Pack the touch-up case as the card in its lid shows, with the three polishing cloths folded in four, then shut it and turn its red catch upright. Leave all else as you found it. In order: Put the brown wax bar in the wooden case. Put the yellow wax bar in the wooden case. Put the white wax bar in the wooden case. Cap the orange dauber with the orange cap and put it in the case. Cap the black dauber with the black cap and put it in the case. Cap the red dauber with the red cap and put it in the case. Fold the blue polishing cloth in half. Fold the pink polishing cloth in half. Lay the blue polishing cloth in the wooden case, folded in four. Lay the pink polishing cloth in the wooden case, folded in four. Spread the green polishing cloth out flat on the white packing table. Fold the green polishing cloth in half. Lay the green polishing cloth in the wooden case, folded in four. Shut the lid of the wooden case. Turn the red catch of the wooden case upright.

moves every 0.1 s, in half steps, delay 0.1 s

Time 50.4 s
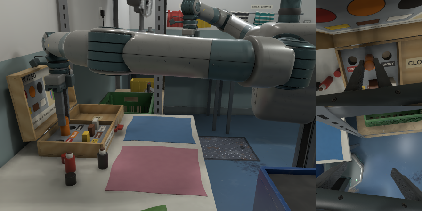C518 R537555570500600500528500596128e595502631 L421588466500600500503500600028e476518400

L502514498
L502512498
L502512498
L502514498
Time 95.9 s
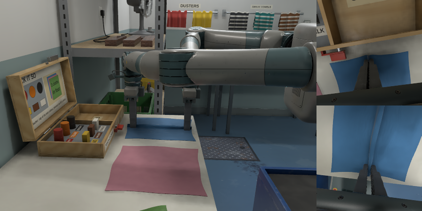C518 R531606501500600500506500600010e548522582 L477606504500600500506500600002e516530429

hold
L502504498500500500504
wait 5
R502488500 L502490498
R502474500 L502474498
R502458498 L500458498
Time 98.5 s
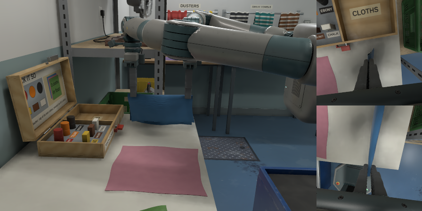C518 R531574507500600500506500600010e555503588 L477575510500600499506501600002e518513435

hold
hold
hold
hold
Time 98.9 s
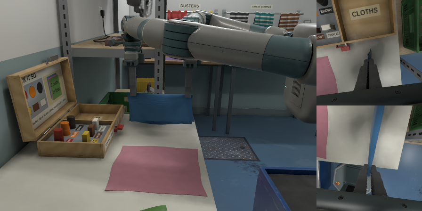C518 R531574507500600500506500600010e555502588 L477574511500600499506501600002e518512436

hold
L503498496
L503498494
hold
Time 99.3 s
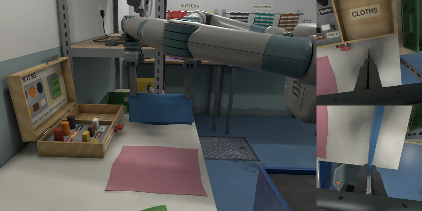C518 R531574507500600500506500600010e555502588 L477574511500600499506501600002e518512436

L503498496
hold
hold
hold
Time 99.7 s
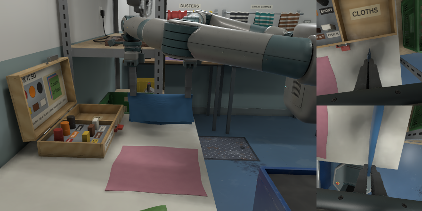C518 R531574507500600500506500600010e555502588 L477574510500600499506501600002e518512436

hold
hold
hold
hold
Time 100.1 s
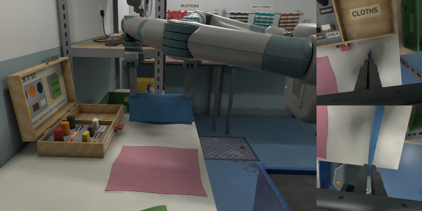C518 R531574507500600500506500600010e555502588 L477574510500600499506501600002e518512436

hold
hold
hold
hold
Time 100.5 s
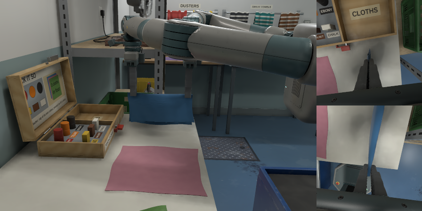C518 R531574507500600500506500600010e555502588 L477574510500600499506501600002e518512436

hold
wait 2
R501498482 L501498480
R502500464 L502498464
R501500445 L501500445
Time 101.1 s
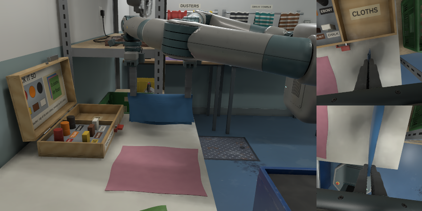C518 R531574507500600500506500600010e555502588 L477574510500600499506501600002e518512436

R499500435 L499500435
R499500431 L499500431
R499500431e466494439 L499498431
R500500429 L500498429
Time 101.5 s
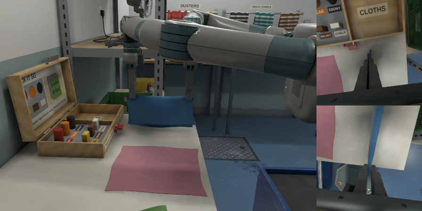C518 R531574497500600500506500600010e549502578 L477574500500600500506500600002e516513423

R500500429 L500498429502502500500e491498432
R500500429 L500500429
R500500429 L500500429
R500500429 L499498431
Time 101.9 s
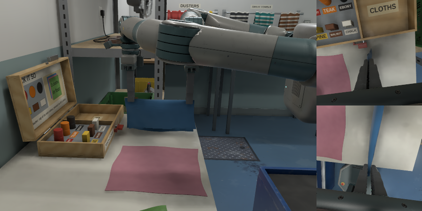C518 R531575486500600501506499600010e544501568 L477575489500600500507500600002e515513411

R499500431 L499500433
R500504439 L500504441
R500510451 L502510454
R503518484498500502500 L502518486
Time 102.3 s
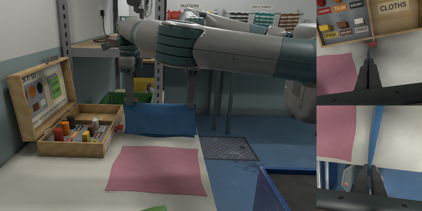C518 R530575477500600501506499600010e541501560 L476575480500600501507499600002e514513404

R503526517 L503526519
R505530543e510520538 L505532543
R505534556e514520549 L505536556
R505538556 L505538556
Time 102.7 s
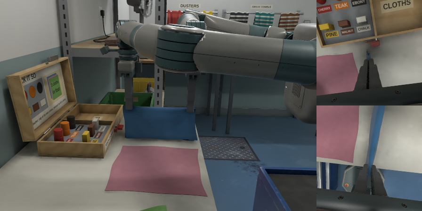C518 R531578476500600500506500600010e541503560 L476578480500600501507499600002e514515404

R505540554 L505540554
R506542552502500500500 L504542551
R504544551 L504544551e503522553
R504544551 L504544551
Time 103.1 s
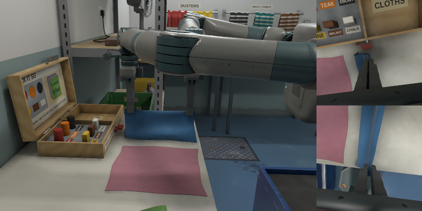C518 R531585486500600500506500600010e544508570 L477586490500600500507500600002e514520414

R506544552 L504542551
R504542551 L506540552
R506544552 L506542550
R504546551e519526542 L506544550
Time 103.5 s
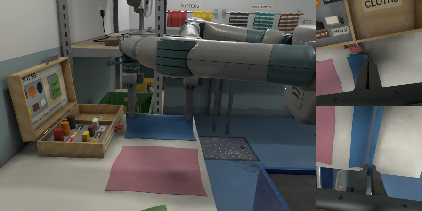C518 R531592494500600500506500600010e546513577 L477593498500600500507500600002e515523422

R506546552e521528544 L504544549
R504542551e523526544 L504542551
R506540552e525530545 L506540552
R504534549e527526545 L504536551
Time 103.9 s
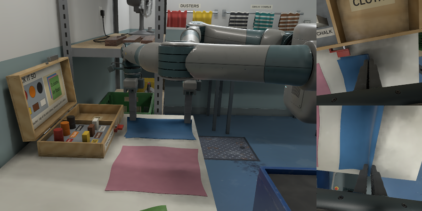C518 R531599501500600500507500600010e549516582 L477599505500600500507500600002e516526429

R504528547e526520539 L503528545
R505518533 L503518533
L503508517
hold
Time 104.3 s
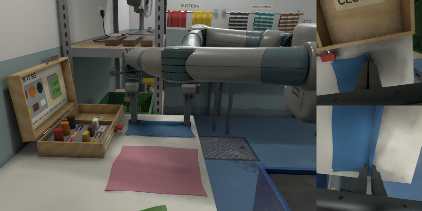C518 R532604509500600500506500600010e553519589 L477604512500600500507500600002e518529437

hold
hold
R502498502500500500510 L502498502500500500512
R501498506500500500518 L503498507500500500526
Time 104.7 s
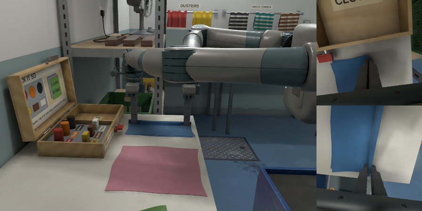C518 R532604510500600500506500600010e553519589 L477604513500600500507500600004e518530438

R502496511 L502496511
R502494511500500500512 L504494511500500500512
R502490511 L502490511
R503486509 L503486509
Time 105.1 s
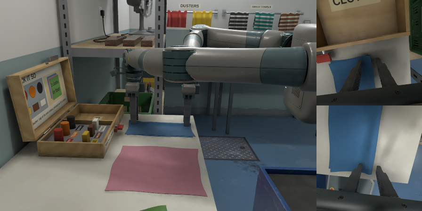C518 R532604511500600500507500600040e554519591 L478604515500600500507500600040e519530440

R501478506 L501478506
R502472502 L502472502
R502476500 L502474500
hold
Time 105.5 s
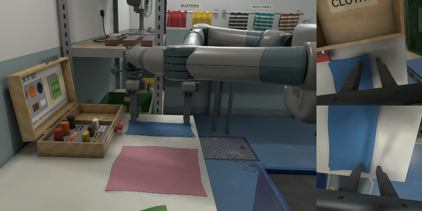C518 R532602512500600500506500600040e556518592 L477602516500600500507500600040e519529442

hold
hold
hold
R500480498 L502480498
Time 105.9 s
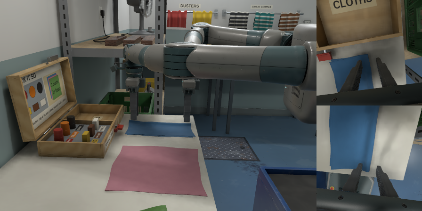C518 R532600513500600500506500600040e556517592 L477600516500600500507500600040e519528442

R501464494 L503462494
R501448480 L502448478
R501446458 L501446458
R498458429 L498460427
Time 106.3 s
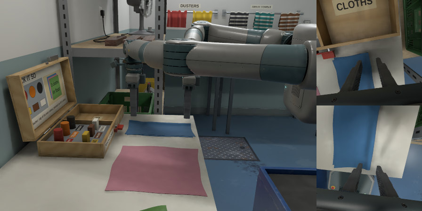C518 R532595511499600500506500600040e556514592 L478595515500600500507500600040e519525441

R496476402e445482416 L497476400e474486400
R495490384e438490400 L496490382e475492382
R496498378e437494390 L497496376e482496377
R497500376 L497498374e485502382
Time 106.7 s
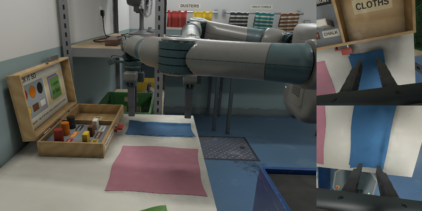C518 R531591497500600500507500600040e549511581 L477591501499600500507500600040e515522426

R497500376 L497500374e494502381
R497500374 L497500374
R497502374 L497500374
R497498374 L497498376
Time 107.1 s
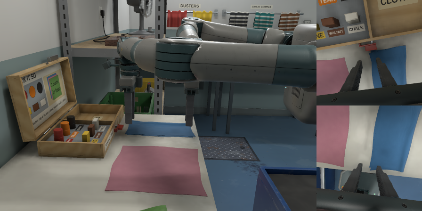C518 R530592478500600501507499600040e540510563 L476592482499600501507499600040e514522407

R497500376e468506379 L497498376
R499500376e474504380 L497500376
R497500376e479504381 L497500376
R497502376e486508380 L499502376
